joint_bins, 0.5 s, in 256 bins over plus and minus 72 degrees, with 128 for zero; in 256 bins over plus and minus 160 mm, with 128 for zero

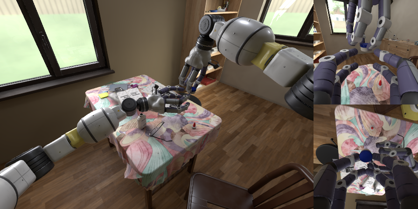R joints 100 4 -82 39 -86 92 68, 957 -64 260, 11 17 -98, -85 53 0, 38, tips 29 -31 234, 29 33 235, -29 9 228, -29 -11 227. L joints 53 27 -55 85 -64 21 -148, 916 -39 202, 46 -89 0, -89 -46 0, 56, tips 29 41 235, 29 -41 235, -29 -41 235, -29 41 235. Torso joints 518. Camera 159 14 661, 81 12 -57, 15 -99 0

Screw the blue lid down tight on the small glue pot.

128 128 128 128 128 128 128 29 128 128 128 128 128 128 128 128 128 128 128 128 131 121 126 120 128 127 127 70 128 128 128 128 128 128 128 128 128 128 128 128 128
